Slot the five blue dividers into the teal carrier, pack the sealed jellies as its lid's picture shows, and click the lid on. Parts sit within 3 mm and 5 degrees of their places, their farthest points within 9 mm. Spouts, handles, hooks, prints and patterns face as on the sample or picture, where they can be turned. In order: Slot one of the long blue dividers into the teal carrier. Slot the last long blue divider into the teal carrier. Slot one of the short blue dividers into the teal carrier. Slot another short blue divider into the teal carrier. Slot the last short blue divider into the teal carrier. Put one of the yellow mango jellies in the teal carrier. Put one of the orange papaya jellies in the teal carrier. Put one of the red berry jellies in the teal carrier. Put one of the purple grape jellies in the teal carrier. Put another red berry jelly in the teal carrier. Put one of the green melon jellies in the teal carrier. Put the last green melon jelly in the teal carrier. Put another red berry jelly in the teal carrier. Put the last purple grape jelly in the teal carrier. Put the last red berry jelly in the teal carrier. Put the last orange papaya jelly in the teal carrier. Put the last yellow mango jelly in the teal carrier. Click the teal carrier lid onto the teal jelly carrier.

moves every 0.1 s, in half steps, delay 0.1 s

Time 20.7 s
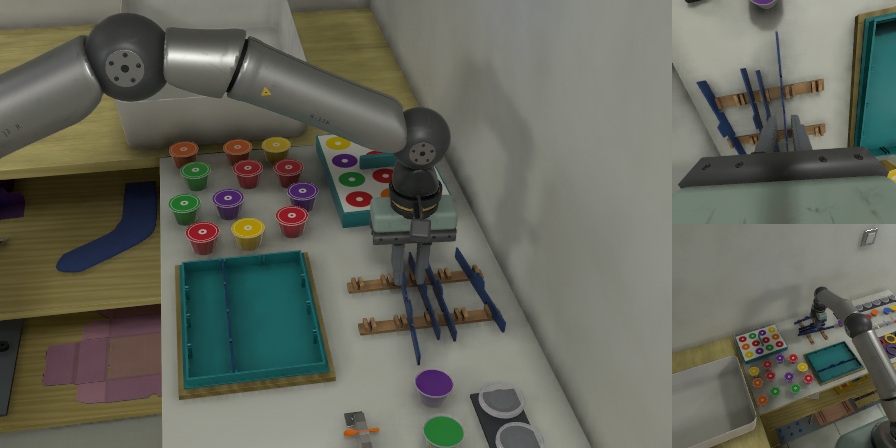C537 R524698480500600500400500491020e438610475

R500512500
R500524500
R500536500
R500540500499502502500
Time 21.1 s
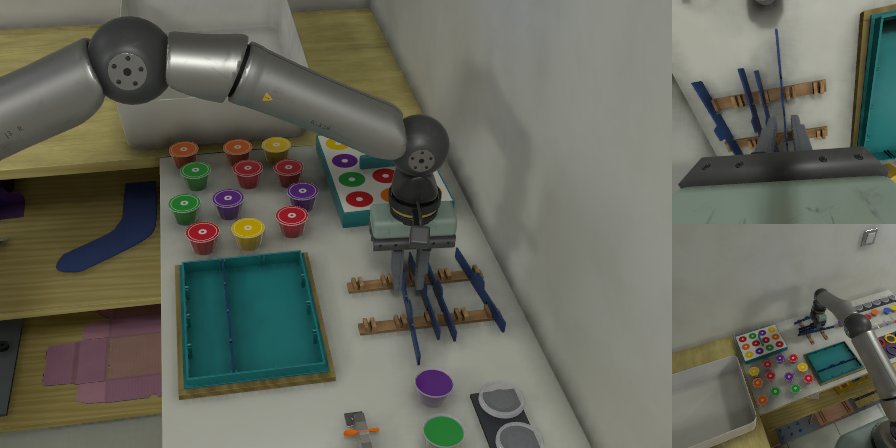C537 R524701480500600500400500491020e438611476

R502534501
R502522501498500499500
R500510500
hold
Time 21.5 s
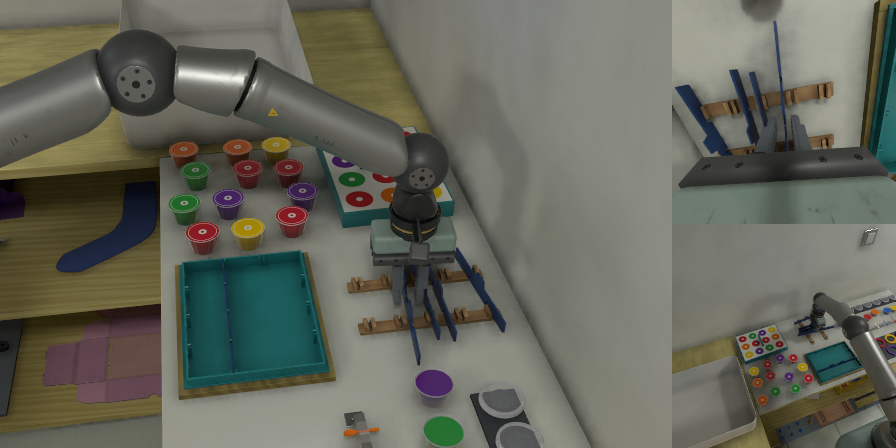C537 R524708480500600499400500492020e440616476

hold
hold
R500500500500500500480
hold
hold
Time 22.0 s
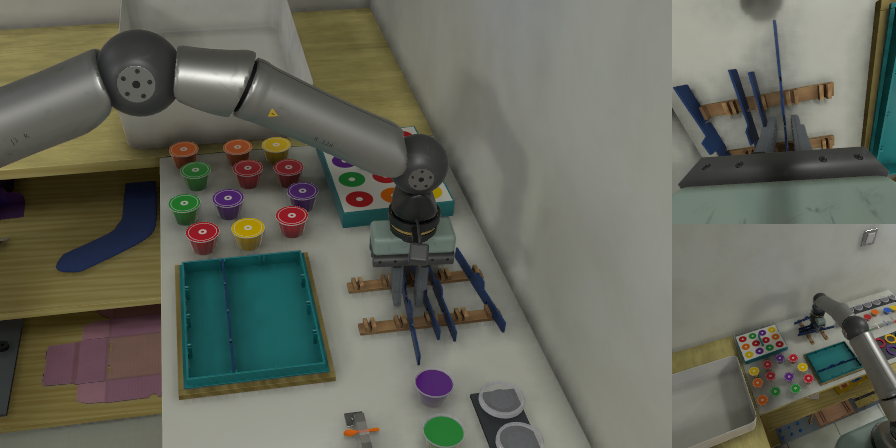C537 R524708480500600499400500492002e440616476

hold
R500492500
R500476500
R490452499
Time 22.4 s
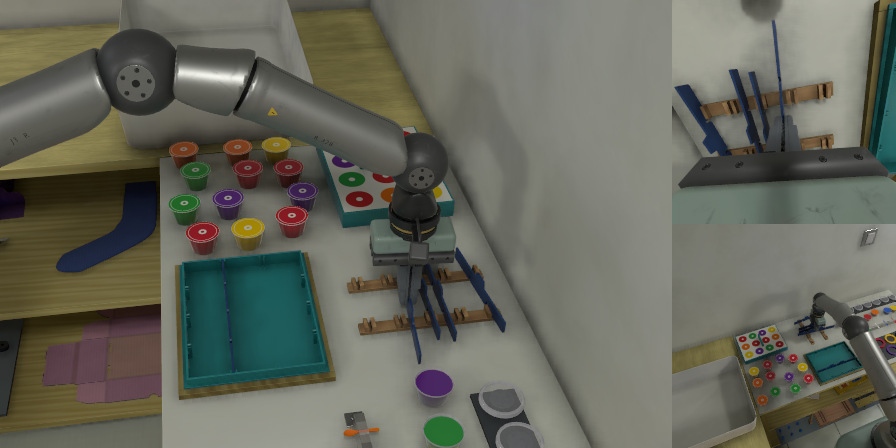C537 R524707480500600499400500492002e440615476

R476432498
R450438495500498500500
R418468490500494500500
R395492488500494500500
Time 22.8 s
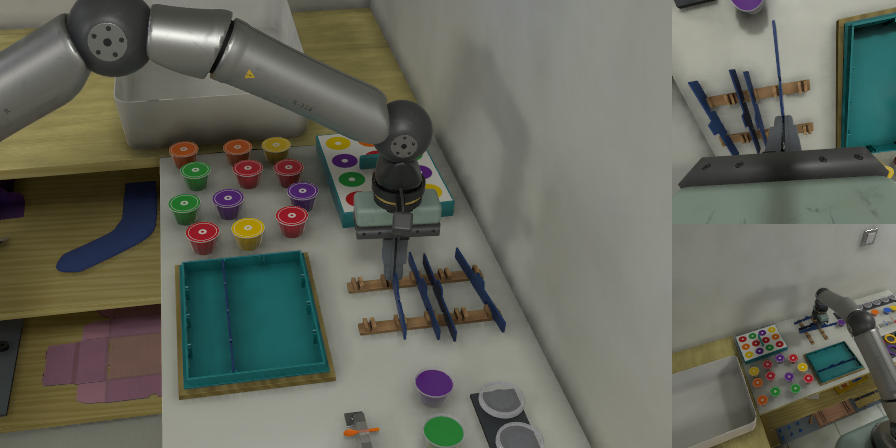C537 R513695479500600499401500490002e431598477

R391502489501494502500
R391506489501494502500
R392506487499494502500
R397510489499494502500
